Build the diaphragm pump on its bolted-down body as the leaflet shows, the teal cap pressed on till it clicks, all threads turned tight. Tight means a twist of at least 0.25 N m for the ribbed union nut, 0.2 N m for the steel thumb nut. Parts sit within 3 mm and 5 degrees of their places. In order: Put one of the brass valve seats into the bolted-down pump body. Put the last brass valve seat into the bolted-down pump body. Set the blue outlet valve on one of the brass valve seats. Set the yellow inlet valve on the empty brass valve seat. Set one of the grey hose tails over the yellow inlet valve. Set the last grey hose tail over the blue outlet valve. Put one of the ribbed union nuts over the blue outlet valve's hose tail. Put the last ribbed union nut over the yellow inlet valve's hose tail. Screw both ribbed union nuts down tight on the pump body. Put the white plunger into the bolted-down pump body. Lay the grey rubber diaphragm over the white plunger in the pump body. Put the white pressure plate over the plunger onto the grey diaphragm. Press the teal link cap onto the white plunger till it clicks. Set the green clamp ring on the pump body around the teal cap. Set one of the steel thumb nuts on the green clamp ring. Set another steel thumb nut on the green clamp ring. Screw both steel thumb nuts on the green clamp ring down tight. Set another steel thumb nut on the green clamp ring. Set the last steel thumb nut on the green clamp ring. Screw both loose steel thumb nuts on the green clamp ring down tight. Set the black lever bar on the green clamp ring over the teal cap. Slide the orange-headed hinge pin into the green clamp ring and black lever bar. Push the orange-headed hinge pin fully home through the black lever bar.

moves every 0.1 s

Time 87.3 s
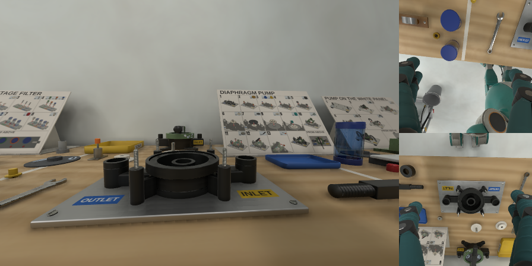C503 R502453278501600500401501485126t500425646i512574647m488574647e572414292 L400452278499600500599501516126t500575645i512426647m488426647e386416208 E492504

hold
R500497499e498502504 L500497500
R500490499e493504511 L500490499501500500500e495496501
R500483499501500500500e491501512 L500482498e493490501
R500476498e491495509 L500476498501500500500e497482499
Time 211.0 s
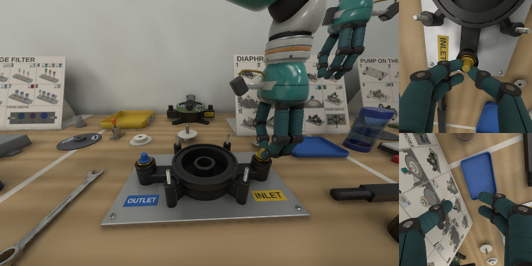C525 R584499346500600500475500403038t500472646i512527647m488527647e598438273 L531532306501600495489505599005t500512646i512489647m488490646e461460286 E500525

L500500501
L500500501500501500500t500499500i500501500
Lt500501500i500499500
L500500500500500500500t500502500i500498500m500498500
Lt500503500i500497500m500496500
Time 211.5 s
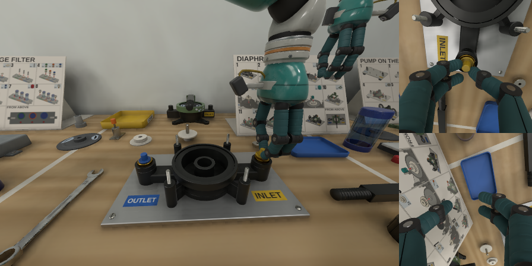C525 R584499346500600500475500403038t500472646i512527647m488527647e598438273 L531532306501600495489505599008t500513646i512487647m488490646e461460286 E500525

L500498500t500504500i500496500m500495500
L500483500t500506500i500494500m500493500
R498500498 L499466500500498500500t500503500i500497500m500496501
R488499490 L497452501500490501500t500510500i500490500m500489501
R477500481 L493449504500481501500t500510500i500490500m500489501
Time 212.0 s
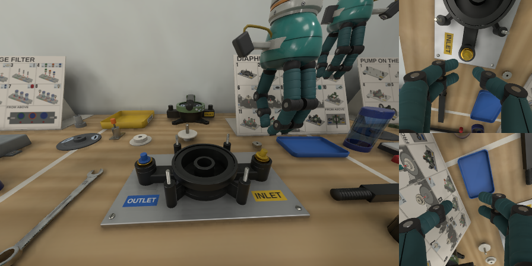C525 R580499343500600500475500403038t500472646i512527647m488527647e599436272 L530516307501600495479505598024t500521646i512480647m488480647e460452285 E500525

R467500473 L477459515501475501500
R462500468 L461475527501472502500
R460499467 L452485533500471502500m500498499
R462499469 L451489534500470501500
R470500474500501501500 L452491534501470501500
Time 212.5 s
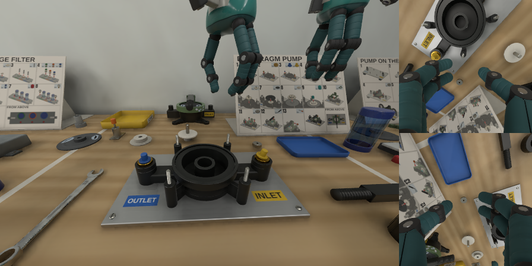C525 R561499326501600500475500403038t500472646i512527647m488527647e603430266 L508504322501600497431503572038t500528646i512473647m488473646e444443285 E500525

R477500480 L451490534501470502500
R487500489 L453490533501472502500
L456492531501474501500
L463494526501477501500
L472494519501482501500
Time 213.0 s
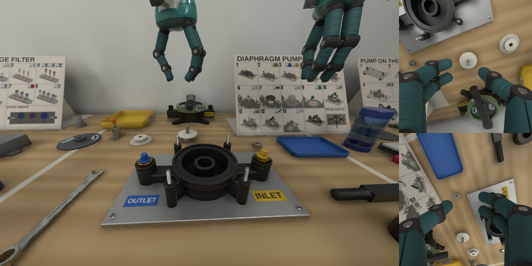C525 R556499321500600500474500403038t500472646i512527647m488527647e603429265 L484499337500600499405501531038t500528646i512473647m488473646e432441284 E500525

L484497510501491500500
L495499503
hold
L501500500500500501500
hold
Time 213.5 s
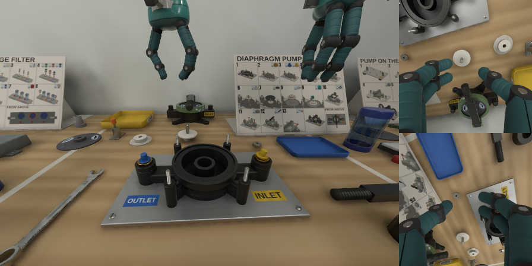C525 R556499322500600500474500403038t500472646i512527647m488527647e603429265 L481499339500600500403500526038t500528646i512473647m488473646e431441284 E500525

hold
R489504492500480500500t500505500i500495500m500496500e497498501
R478509483500460499500m500495500
R473510479500452499500t500505500i500494500m500495500
R472511478500451500500t500502499i500498499m500498499
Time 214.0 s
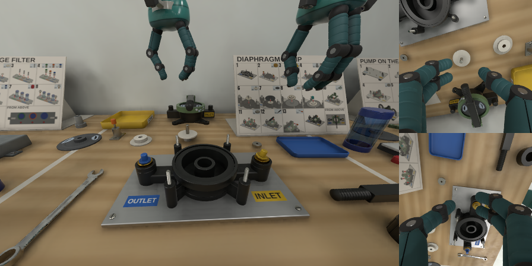C525 R547503314500600500532500405028t500477646i512522647m488523647e602429266 L481499339500600500403500526038t500528646i512473647m488473646e431441284 E500525

R472511478500450500500t500506499i500496499m500496499
R472511479500450499500t500502500i500498500m500499500e491504509
R474514480500449499500t500505499i500496499m500496499e489504510
R477518482499452500500t500498501i500501501m500500501
R482525486499465500500i500501500
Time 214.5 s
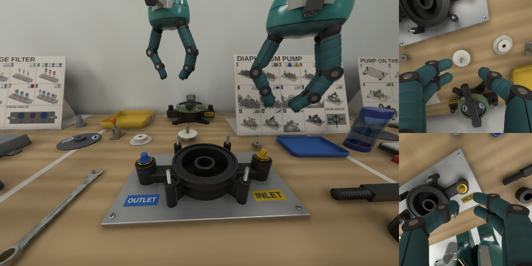C525 R533510304501600500595499468022t500480645i512519646m488520646e598433271 L481498339500600500403500526038t500528646i512473647m488473646e431441284 E500525

R486532489500479500500
R492531493500491501500t500499500i500501500
R497525497
R500514500
hold
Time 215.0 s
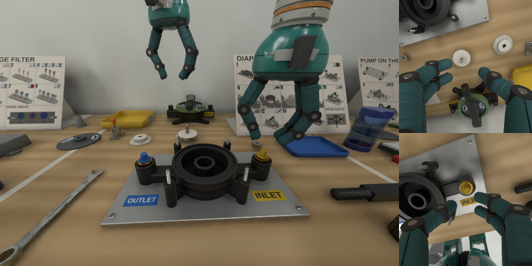C525 R530523301500600500598500480025t500479645i512520646m488521647e595440276 L481498339500600500403500526038t500528646i512473647m488473646e431441284 E500525

hold
hold
R504505501501500508500t500501500m500499500
R508511501501500515500i500499500
R508514501501500514500
R504514501501500510500e517510491
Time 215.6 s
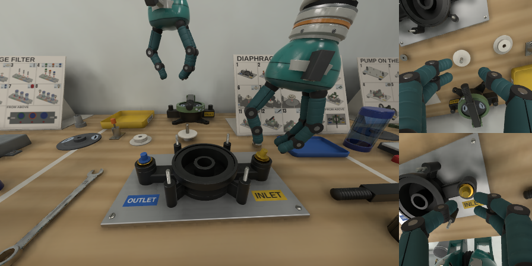C525 R532527301484599501597516480024t500479645i512520646m488520647e604444272 L481498339500600500403500526038t500528646i512473647m488473646e431441284 E500525

R500514501501500506500e506507497
R498512500
R498507500
R500503500
hold
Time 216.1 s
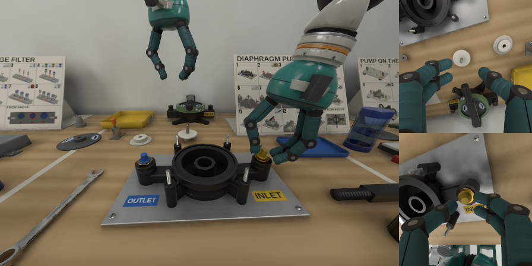C525 R532532302479598502596521480023t500479645i512519646m488520647e606447271 L481499339500600500403500526038t500528646i512473647m488473646e431441284 E500525

Rt500504500i500496500m500495500
Rt500505500m500494500
Rt500505500i500496500
Rt500505500i500496500m500494500
Rt500505500i500496500m500495500
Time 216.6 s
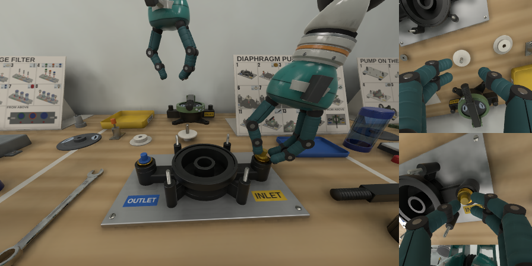C525 R532532302479598502596521480013t500485645i512515646m488514647e606447271 L481499339500600500403500526038t500528646i512473647m488473646e431441284 E500525

Ri500496500
Rt500501500i500499500m500498499
Rt500504498i500497499m500496498
Rt500506498i500496499m500495498
Rt500503498i500498499m500497499
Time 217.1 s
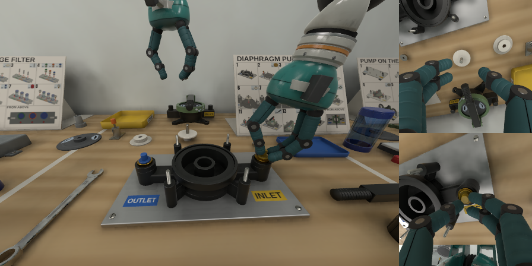C525 R532532302479598502596521480004t500489645i512512646m488508646e606447271 L481499339500600500403500526038t500528646i512473647m488473646e431441284 E500525

Rt500502499i500497499
Rt500501500
Ri500496499
Rt500502500
Rt500503499m500499500
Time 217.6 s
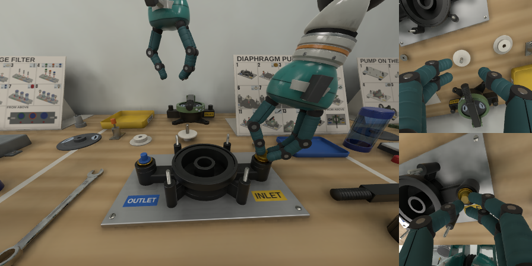C525 R532532302479598502596521480003t500489645i512512646m488507645e606447271 L481499339500600500403500526038t500528646i512473647m488473646e431441284 E500525

R500499500500500499500
R500496500499500497500
R499494500499500494500
R497495501499500487500
R495497501498500482500
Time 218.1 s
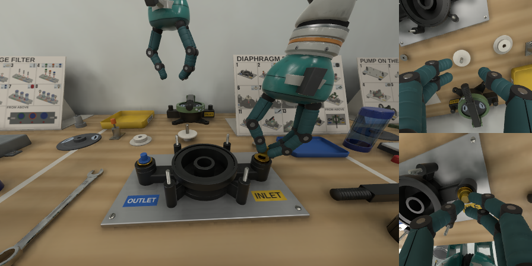C525 R532530302490599500597510480002t500490645i512512647m488506645e601444274 L481499339500600500403500526038t500528646i512473647m488473646e431441284 E500525

R496498500498500488500
R499499500499500496500
Rt500502499
hold
R499501499501500501500
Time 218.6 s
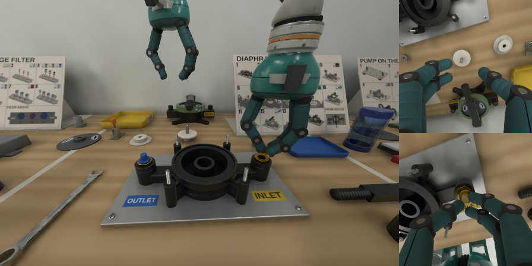C525 R531530302501600499598499480002t500490645i512512647m488506645e594443277 L481499339500600500403500526038t500528646i512473647m488473646e431441284 E500525

R500503498506500504500
R501504497510500506500i500496498
R501504498508500505500t500503499i500495498
R500505499m500499500
R500506500t500504499
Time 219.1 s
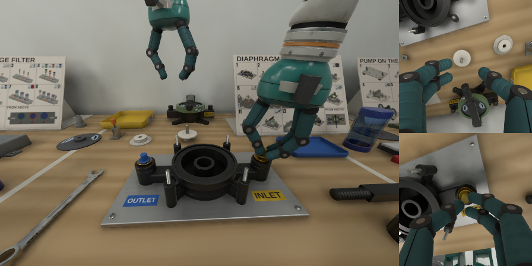C525 R531532301494599510598508480002t500490645i512512646m488506645e599444275 L481498339500600500403500526038t500528646i512473647m488473646e431441284 E500525

R500505500
R500503500
Rt500503499
Rt500502499i500496499
Rt500501499i500497499m500501500
Rt500501500i500498500
Rt500501500i500499500
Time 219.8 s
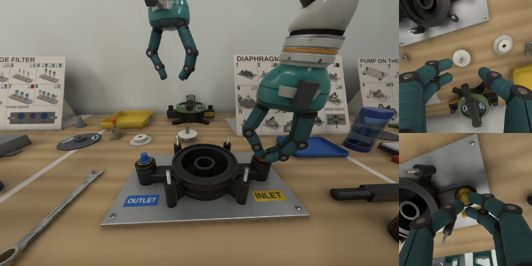C525 R531533301494599510598508480002t500490645i512512646m488506645e599444275 L481499339500600500403500526038t500528646i512473647m488473646e431441284 E500525

R500501500499501500500t500499500i500501500
Rt500498500i500502500m500502500
R500501500500500500500t500497500i500504500m500503500
R500501500t500496500i500505500m500505500
R500498500t500493500i500508501m500510501
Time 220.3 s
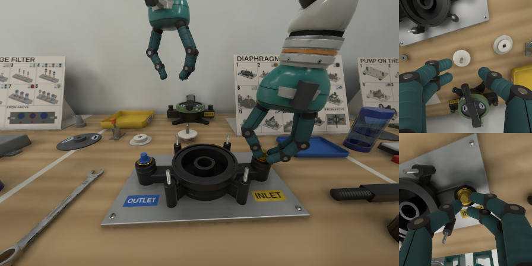C525 R531533301494599509598508480009t500486645i512515646m488509645e599444275 L481499339500600500403500526038t500528646i512473647m488473646e431441284 E500525

R500483500i500504500m500509501
R500467500500502500500m500507501e501481492
R500457500498512501500t500489500i500508500m500512501e501475489
R501454501497524501500
R508462507496537502500m500509500
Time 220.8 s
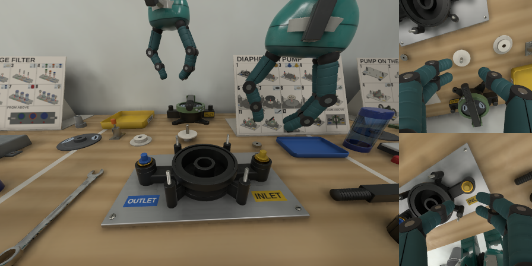C525 R532514302495600508589508455034t500474645i512525646m488524647e600435271 L481499339500600500403500526038t500528646i512473647m488473646e431441284 E500525

R516473514495546502500
R526479522494549501500e505489491
R534482528495549501500i500501500
R537484529496549500500
R536486528496548499500
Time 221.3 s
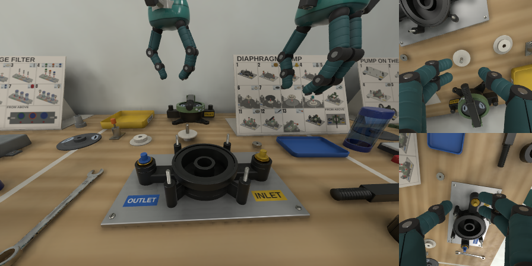C525 R548503315498600502516502401038t500472645i512527646m488527646e603430266 L481498339500600500403500526038t500528646i512473647m488473646e431441284 E500525

R530489524497543499500
R523491519498535499500
R514495511499520499500
R504499503500506499500
hold
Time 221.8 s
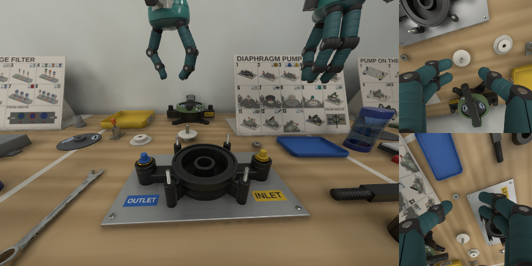C525 R556499322500600499474499404038t500472645i512527646m488527646e603430266 L481498339500600500403500526038t500528646i512473647m488473646e431441284 E500525

hold
hold
B500501500
B501504501
B502507502
B503509504
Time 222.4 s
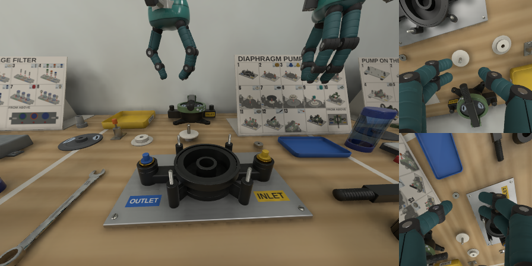C525 R556500321500600500474500403038t500472645i512527646m488527646e602430266 L481498339500600500403500526038t500528646i512473647m488473646e430441284 E500525

R499500501 B503512504
B504515505
B504517506
B505519507
B505521507
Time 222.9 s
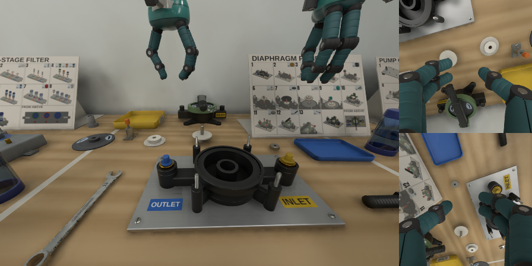C525 R556499322500600500474500403038t500472645i512527646m488527646e603430266 L481498339500600500403500526038t500528646i512473647m488473646e431441284 E500525

B506524508
B507526509
B507528509
B508530510
B508531511
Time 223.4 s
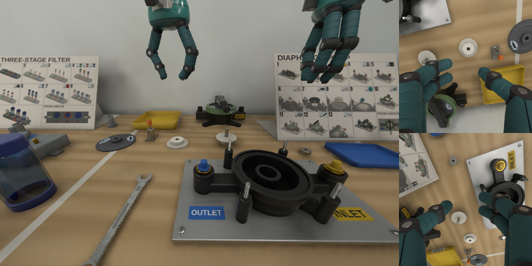C525 R556500322500600499474500403038t500472645i512527646m488527646e601430267 L481499339500600500403500526038t500528646i512473647m488473646e429441284 E500525

B508533511
B509534511
B509535512
B509537513
B509538513
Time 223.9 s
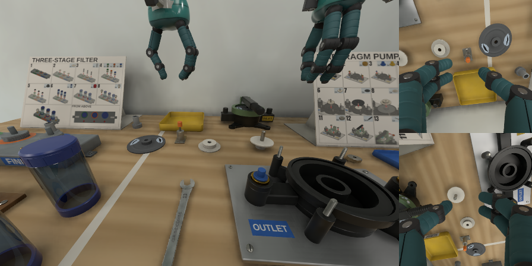C525 R556500322500600499474500403038t500472645i512527646m488527646e603430266 L481499339500600500403500526038t500528646i512473647m488473646e431441284 E500525

B510538513
B510539513
B510539513
B510539513
B510539513
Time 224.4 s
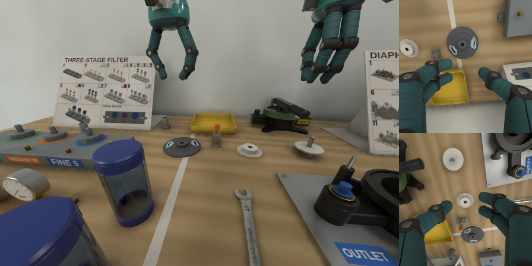C525 R556500322501600499474500403038t500472645i512527646m488527646e603430266 L481499339500600500403500526038t500528646i512473647m488473646e431441284 E500525

B510539513
B509539513
B509539513
B509537513
B509536512
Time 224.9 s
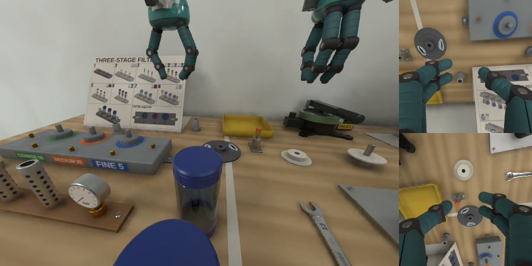C525 R556499322501600499474500403038t500472645i512527646m488527646e603430266 L481499339500600500403500526038t500528646i512473647m488473646e431441284 E500525

B509535512
B509534512
B509533511
B508531510
B507529510
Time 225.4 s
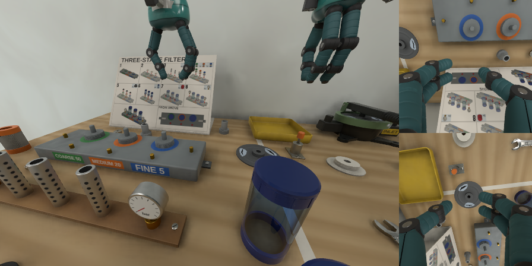C525 R556499322501600499474500403038t500472645i512527646m488527646e603430266 L481499339500600500403500526038t500528646i512473647m488473646e431441284 E500525

B507527509
B507525508
B506523508
B505521508
B504518506
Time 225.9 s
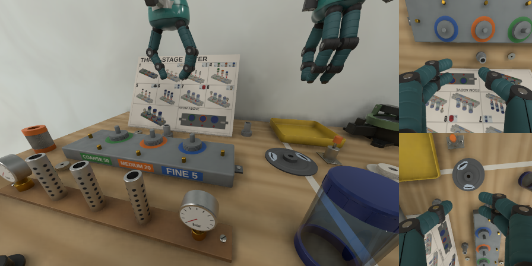C525 R556500322501600499474500403038t500472645i512527646m488527646e603430266 L481499339500600500403500526038t500528646i512473647m488473646e431441284 E500525

B504516505
B504514505
B503511504
B502508503
B501505502
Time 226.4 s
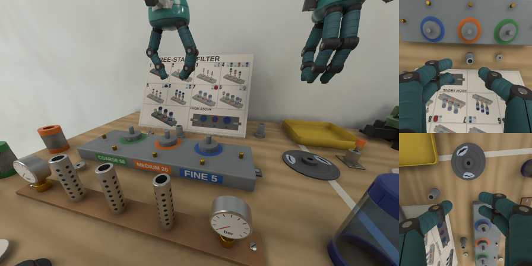C525 R556500322501600499474500403038t500472645i512527646m488527646e603430266 L481499339500600500403500526038t500528646i512473647m488473646e431441284 E500525

B501503501
hold
hold
hold
hold
